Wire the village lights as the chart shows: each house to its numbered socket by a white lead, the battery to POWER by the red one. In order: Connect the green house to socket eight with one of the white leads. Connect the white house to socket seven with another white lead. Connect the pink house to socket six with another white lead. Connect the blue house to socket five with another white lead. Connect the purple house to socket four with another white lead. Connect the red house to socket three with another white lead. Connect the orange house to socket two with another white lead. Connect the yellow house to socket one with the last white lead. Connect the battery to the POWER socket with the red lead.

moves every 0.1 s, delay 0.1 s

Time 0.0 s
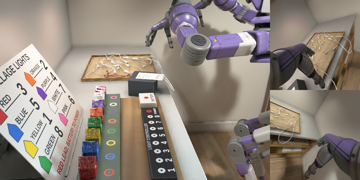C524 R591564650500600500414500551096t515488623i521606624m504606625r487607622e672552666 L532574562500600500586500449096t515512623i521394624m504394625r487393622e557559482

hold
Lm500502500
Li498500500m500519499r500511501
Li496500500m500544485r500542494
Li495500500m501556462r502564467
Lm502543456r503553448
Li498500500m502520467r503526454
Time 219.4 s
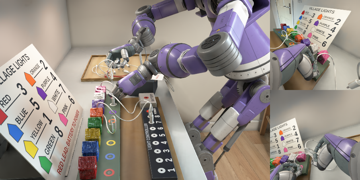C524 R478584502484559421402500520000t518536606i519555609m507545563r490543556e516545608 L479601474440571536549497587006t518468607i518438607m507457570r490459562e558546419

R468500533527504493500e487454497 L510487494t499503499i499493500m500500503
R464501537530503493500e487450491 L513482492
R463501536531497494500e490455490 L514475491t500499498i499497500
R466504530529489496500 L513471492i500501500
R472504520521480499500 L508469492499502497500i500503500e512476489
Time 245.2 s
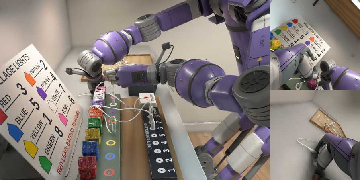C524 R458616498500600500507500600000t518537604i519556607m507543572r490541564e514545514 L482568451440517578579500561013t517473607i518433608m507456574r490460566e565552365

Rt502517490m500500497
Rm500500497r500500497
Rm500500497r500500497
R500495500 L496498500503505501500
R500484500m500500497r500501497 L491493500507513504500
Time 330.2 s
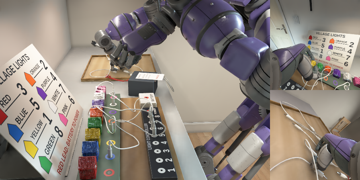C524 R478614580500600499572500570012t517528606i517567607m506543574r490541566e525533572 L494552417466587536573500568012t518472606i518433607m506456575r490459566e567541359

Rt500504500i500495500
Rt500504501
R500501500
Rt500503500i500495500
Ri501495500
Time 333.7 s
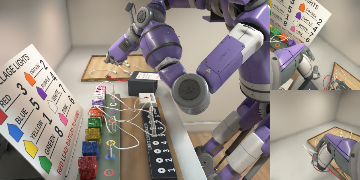C524 R477588526457583465438501578000t517537606i519555608m506545563r489543556e538522587 L481566487479553582569448551012t518472606i518433607m506456575r490459566e538570405

R500493463482479518500e518520510 L492516537505500499500
R500494467482482515500e516523507 L493515531
R499495477487487510500e511517504 L495511520
R499498490 L498505509
hold
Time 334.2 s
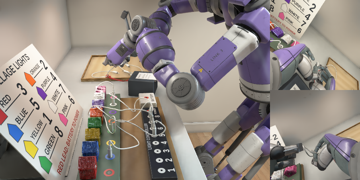C524 R477584508455558432416500555000t517537606i519555608m506545563r489543556e546532591 L478572503480548585568444547012t518472606i518433607m506456575r490459566e537573418

hold
L500500500
hold
hold
hold
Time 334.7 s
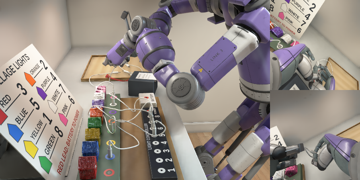C524 R477584508455558432416500555000t517537606i519555608m506545563r489543556e546532592 L478572503480548585568444547012t518472606i518433607m506456575r490459566e537573418

hold
hold
L497512507503499501500
L495523514505498501500e510510505
L496522514
L497513509
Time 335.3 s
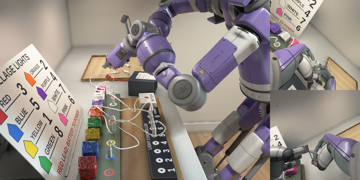C524 R477584508455558432416500555000t517537606i519555608m506545563r489543556e546532592 L477577506479545587568442546013t518472606i518433607m506456575r490459566e539575419

L499507505
hold
Lt499500501
hold
Lt500498500i500502500
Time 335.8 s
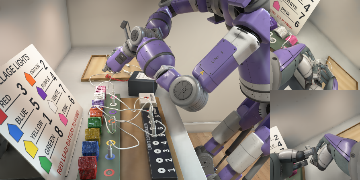C524 R477584508455558432416500555000t517537606i519555608m506545563r489543556e546532591 L476580508478544587567442546012t517472607i518433607m506456575r490459566e540576421

Lt500495500i500505500
hold
Li500505500
Lt500498500i501505500
hold
Lt500498499i501505500
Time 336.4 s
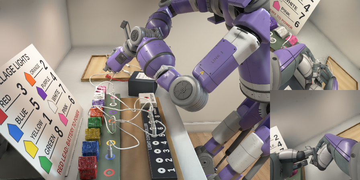C524 R477584508455558432416500555000t517537606i519555608m506545563r489543556e546532591 L476580508478544587567442546005t518468607i518440608m506456575r490459566e540576421

Lt500497499i500505500
Lt500496499i500502500
Lt500495500i500499500
Lt500498499i500503499m500500499
Lt501490494i502511494m500500497r500500498
Lt502483489i504518489r500500497
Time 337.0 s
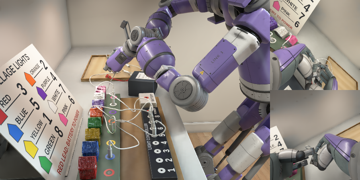C524 R477584508455558432416500555000t517537606i519555608m506545563r489543556e546532591 L477580509478544587567442546002t518466607i518442608m506456575r490459566e540576421

R500500500 Lt503478486i505520486m500500497
Lt502478486m500500497r500500497
Li505520486m500500497r500500497
Lm500500497
Lm500500497r500500497
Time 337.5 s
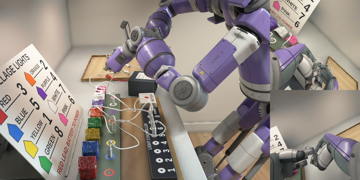C524 R477584508455558432416500555000t517537606i519555608m506545563r489543556e546532592 L476580508478544587567442546000t519465607i519444608m507456570r490459562e540576421

Lt501479486i505521485m500500497
Rt502516491i503484490 Lm500500497r500499497
Rt501506497i501494497 Lm500500497r500499497
Rt500499500i500501500e502504500 Lt501478486m500500497
Rt500499500 Lm500499498r500499498
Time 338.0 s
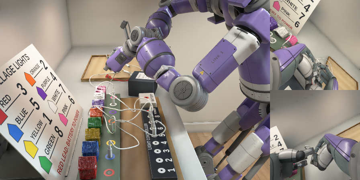C524 R477584508455558432417500555000t517536606i519555608m506545563r489543556e546532592 L476580508478544587567442546000t519465607i518444609m507456565r490459558e540576420

Rt500498500i500502500
Rt500498500i500502499 Li505522484m500499499r500499499
Rt500494500i499507499m500499502r500499502
Rt500488500i498513499m500499506r500499505
Rt500484501i498516500m500498507 Lt502478485
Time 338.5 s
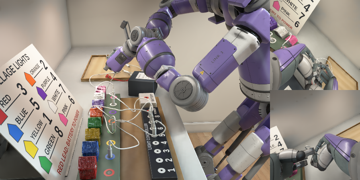C524 R477584508455558432416500555004t517533606i519559608m506545563r489543556e546533592 L476580509478544587567442546000t519465607i519444609m507455563r490457556e540576421

Rt498486504i497516502m500499507r501499505
Rt498488506i498512504m500500506r501499505
Rt499494504r501499505
hold
Rm500500501
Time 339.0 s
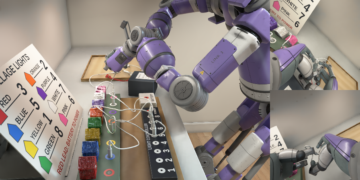C524 R477584508455558432416500555034t515513611i515580611m506543573r490541564e546533592 L476580509478544587567442546000t519465607i519444609m507455562r490457556e540576421

hold
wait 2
Re503504501
R501498502 L499499499
R508490513 L496499493
R514483527501502498500 L491499486500500501500
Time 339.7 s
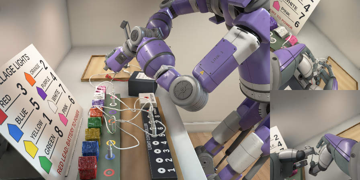C524 R478583509455558432416500555034t516512611i515581612m506543574r490541566e549533593 L476580508478544587567442546000t519465607i519444609m507455562r490457556e540576420

R511487540506509492500 L488496484497500503500
R504497546510515484500 L486494486492500505500
R498507545513518480500 L486492494488500507500
R495511545514519478500e490488497 L488491500486501508500
R494512545515520477500 L490490504485501509500
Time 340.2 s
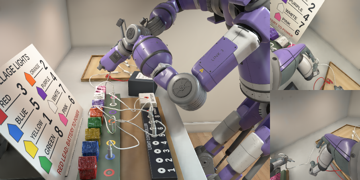C524 R481582530458576451431508572034t515512611i515581612m506543574r490541566e556525598 L470578502474552581572454552000t519465607i519444609m507455562r490457556e536572419

R493511545515520477500 L491490504484500509500e484484509
R493512544515520477500 L491490504484500510500e485482510
R492512544515520478500 L491491504485500509500
R492513545515520478500 L491492504485500509500
R493515543514519479500 L492492504486500508500
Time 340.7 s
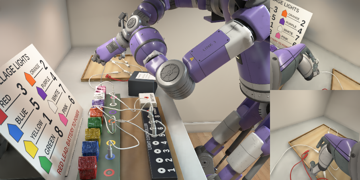C524 R478588552478596481460509591034t515512611i515581612m506543574r490541566e547522594 L465574503466566567577479560000t519465607i519444609m507455562r490457556e530565423

R497524531511514484500 L493493504488501507500
R500531519508509490500 L494494503490501506500
R501524509504504495500
L499499500498500501500
L500500500
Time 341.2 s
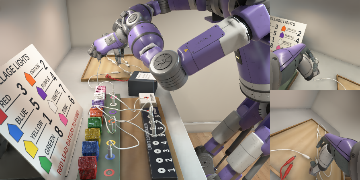C524 R478599567500600499482501598034t515512611i515581612m506543574r490541566e538527587 L461571504459574553579500561000t519465607i519444609m507455562r490457556e526560427

hold
hold
hold
R499514500500499500500t500503496i501497496e496501497
R498527499500498500500t501508495i501492496
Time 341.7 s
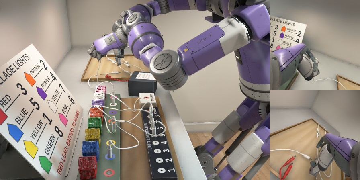C524 R478600567500600499482501598034t515512611i515581612m506543574r490541566e538527587 L461571504459574553579500561000t519465607i519444609m507455562r490457556e526560427

R498534499501497500500t502511496i502488497
R498530500t501511498i501490499
R499521500t501503500i501495500
R500511500i501497500
R500504500t500498500i500498500
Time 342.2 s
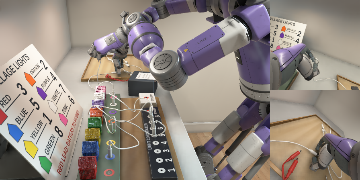C524 R477614567500600500479500598017t517523607i517568608m506543574r490541566e535532584 L461571504459574553579500561000t519465607i519444609m507455562r490457556e526560427

Rt500500499
Rt500504500
Rt500504499i501496499
Rt501511496i502489495m500500498r500500498
Rt501517493i503483492m500500497r500500497
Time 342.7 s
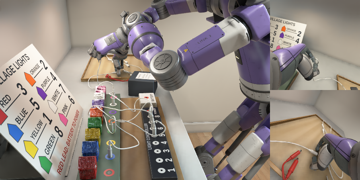C524 R477614567500600500479500598010t517528605i518563606m506543574r490541565e535532584 L461571504459574553579500561000t520465607i519444609m507455562r490457556e526560427

Rt500500501i499504502m500500501r500500501
Rt499494502
Rt500492503i498511505
Rt500498501i500500501
Rt500503501i500496501
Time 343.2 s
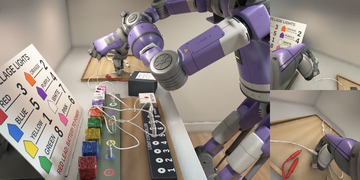C524 R477614567500600500479500598012t517527606i517566607m506543574r490541566e535532584 L462571504459574553579500561000t520465607i519444609m507455562r490457556e526560427

hold
Rt500504500i500495500
Rt500503500i500495500
Rt500503500i500495500
Rt500503500i500495500
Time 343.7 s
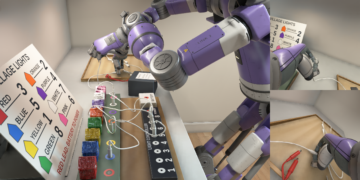C524 R477614567500600500479500598003t517533606i518558608m507543574r490541566e535532584 L461571504459574553579500561000t520465607i519444609m507455562r490457556e526560427

Rt500503500i500495500
Rt500500499i500499499
Rt502508495i502492495m500500498r500500498
Rt502516490i503485490m500500497r500500497
Rt503519488i504483488m500500497
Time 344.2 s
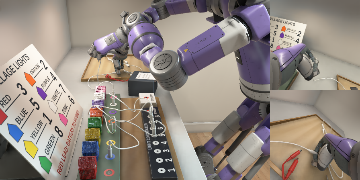C524 R477614567500600500479500598000t518535605i519555607m507543573r490541565e535532584 L461571504459574553579500561000t520465607i519444609m507455562r490457556e526560427

Rm500500497r500500497
Rt502519490i503482488m500500497r500500497
Rt502518490m500500497
Rm500500497r500500497
hold
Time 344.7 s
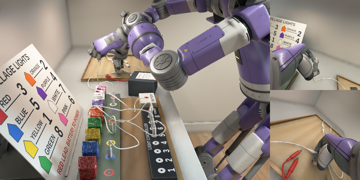C524 R477614567500600500479500598000t518537605i519555607m507543569r490541561e535532584 L462571504459574553579500561001t520465607i519444609m507455562r490457556e526560427

R500500500i504481487m500500497r500500497 L500500500
R500489500 L504493493500498500500
R500474499500499500500m500500497r500501498 L509484485500496500500e498495490
R500456492499497502500 L513475476500495500500
R501444483498495503500 L516469471499494500500
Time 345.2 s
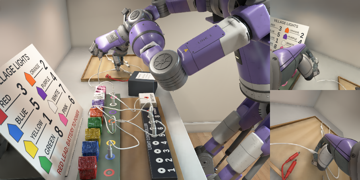C524 R477607567499600500478500598000t517536605i519555608m507543565r490541557e536530585 L464567500457574552577500564001t520465607i519444609m507455562r490457556e525560426

R501441475498492505500m500501499r499501499e507478508 L518468469499493500500
R501442470498491507500e504477505 L518470468500492500500
R501442466497490508500e502479503 L518477463500491500500e497489480
R502443464496489508500e501482501 L518486459499490500500e497484471
R502446460495488509500e499483499 L516496456499489500500e495469457
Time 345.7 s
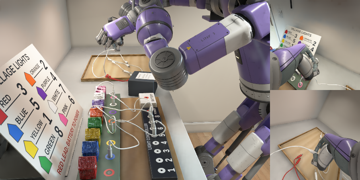C524 R477577552488599495464500593000t517536605i519555608m507544563r489542556e539519588 L473553483450574546568500574000t520465607i519444609m507455562r490457556e524556417

R502451456494487511500e496485497 L514506455499489499500e497460451
R502457452493486512500e494487494 L511517456499489499500e505472456
R501460448492485514500e492489493 L509525459498489500500e512490465
R499473443489485515500e489495490 L507533464498491500500e516506474
R496488440487484516500e486503489 L504538469497492500500e517513479
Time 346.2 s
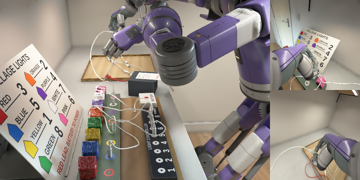C524 R477553528470593479442500582000t517536605i519555608m507544563r489542556e537512586 L479559461442574534553502585000t520465607i519444609m507455562r490457556e526544396

R495504438485484516500e485513488 L502541471497492500500e518516482
R497518441484484516500e486522488 L501539472497492501500e518514485
R501533446483486515500e488532489 L502541475497493501500e518515487
R506543452484488514500e492540489 L502542480498495501500e516515490
R509545459485489512500t503518490i505481485m500501499r500501499 L501540488499497500500e513514495
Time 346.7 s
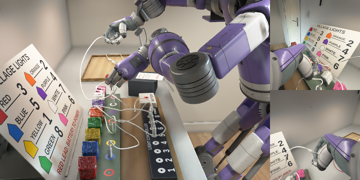C524 R476562494456570444421500562000t517536605i519555608m507544563r489542556e529524578 L480583445437574522540507591000t520465607i519444609m507455562r490457556e537552386

R508542465487491510500e501549490 L500535495e509513500
R505528478491494506500e504539494 L500523499e505508502
R503513491
R501503499
hold
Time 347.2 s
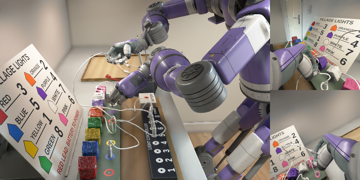C524 R479573483456558431416500554000t518536605i519555608m507545562r489543555e529538575 L480593444437575521539507592000t520465607i519444609m507455562r490457556e539556386

hold
hold
hold
hold
hold
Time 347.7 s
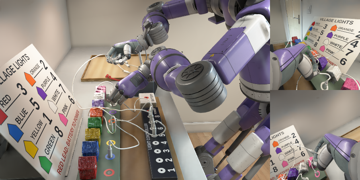C524 R479573483456558431416500554000t518536605i519555608m507545562r489543555e529538575 L480592444437575521539507592000t520465607i519444609m507455562r490457556e539556386

hold
hold
hold
L500505500498500500500
L500510500497500500500
L500511500497500500500
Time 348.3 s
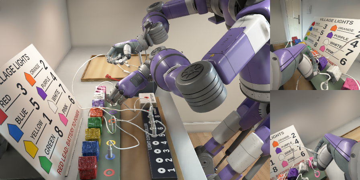C524 R479573483456558431416500554000t518536605i519555608m507545562r489543555e529538575 L480594444437575520539509592000t520465607i519444609m507455562r490457556e539557387

L500510500e504508503
L501508501e506510502
L500506500e506509502
L500504500
hold
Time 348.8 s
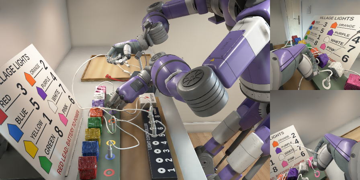C524 R479573483456558431416500554000t518536605i519555608m507545562r489543555e529538575 L480597444437575518539511591000t520465607i519444609m507455562r490457556e541560388

hold
Rt503517491i505481484
hold
hold
hold
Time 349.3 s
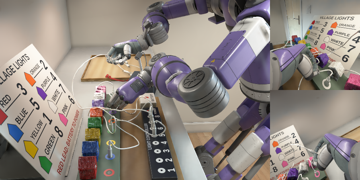C524 R479574483456558431416500554000t518536605i519555607m507545562r489543555e529538575 L480598444437575518539511591000t520465607i519444609m507455562r490457556e541560388

hold
hold
hold
L500504500
L501507500
L501509500
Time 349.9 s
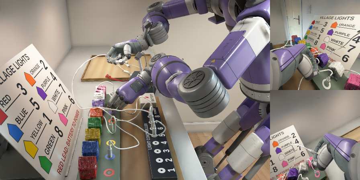C524 R479573483456558431416500554000t518536605i519555607m507545562r489543555e529538575 L480599444437575518539511591000t520465607i519444609m507455562r490457556e541561388

L500508500500500500500e505508502
L501508500e506509502
L501508500e506509502
Le504506502
L501508501
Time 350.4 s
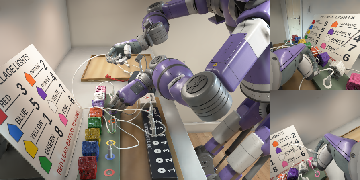C524 R479573483456558431416500554000t518536605i519555607m507545562r489543555e529538575 L480600444436575518539511591000t521465606i519444608m507455562r490457556e543563388

hold
hold
hold
L500502500
L500498500
L500497500
